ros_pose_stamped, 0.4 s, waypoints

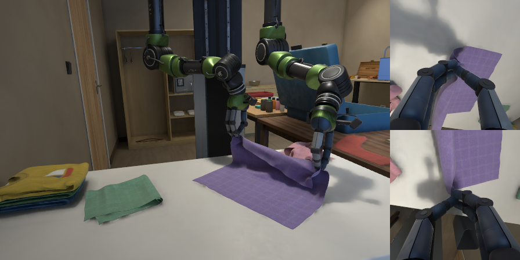R 252 69 918, 23 -10 -97, 66 -72 23, 0, tips 0 -3 143, 12 3 146, -12 3 146. L 468 279 891, 17 -11 -98, 81 -55 20, 0, tips 0 5 145, 12 -3 146, -12 -5 147. Base. Camera 1127 37 1149, -96 -13 -24, -12 99 -4
right_pose: {position: {x: 0.2523, y: 0.0691, z: 0.9179}, orientation: {x: 0.922, y: 0.366, z: 0.091, w: 0.088}}
right_gripper: {position: 0.0000}
right_thumb: {thumb_x: 0.0000, thumb_y: -0.0027, thumb_z: 0.1435}
right_index: {index_x: 0.0115, index_y: 0.0033, index_z: 0.1456}
right_middle: {middle_x: -0.0115, middle_y: 0.0028, middle_z: 0.1461}
left_pose: {position: {x: 0.4678, y: 0.2787, z: 0.8912}, orientation: {x: 0.880, y: 0.465, z: 0.050, w: 0.089}}
left_gripper: {position: 0.0000}
left_thumb: {thumb_x: 0.0000, thumb_y: 0.0054, thumb_z: 0.1448}
left_index: {index_x: 0.0115, index_y: -0.0035, index_z: 0.1463}
left_middle: {middle_x: -0.0115, middle_y: -0.0048, middle_z: 0.1469}
base: {forward: 0.0000, left: 0.0000, turn_left: 0.000}

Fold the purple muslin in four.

right_pose: {position: {x: 0.2166, y: 0.0984, z: 0.8762}, orientation: {x: 0.900, y: 0.414, z: 0.077, w: 0.112}}
right_thumb: {thumb_x: 0.0000, thumb_y: 0.0172, thumb_z: 0.1309}
right_index: {index_x: 0.0115, index_y: -0.0133, index_z: 0.1368}
right_middle: {middle_x: -0.0115, middle_y: -0.0151, middle_z: 0.1366}
left_pose: {position: {x: 0.4421, y: 0.3002, z: 0.8604}, orientation: {x: 0.877, y: 0.464, z: 0.054, w: 0.114}}
left_thumb: {thumb_x: 0.0000, thumb_y: -0.0180, thumb_z: 0.1310}
left_index: {index_x: 0.0115, index_y: 0.0148, index_z: 0.1368}
left_middle: {middle_x: -0.0115, middle_y: 0.0147, middle_z: 0.1366}
base: {forward: -0.0001, left: 0.0000, turn_left: 0.000}
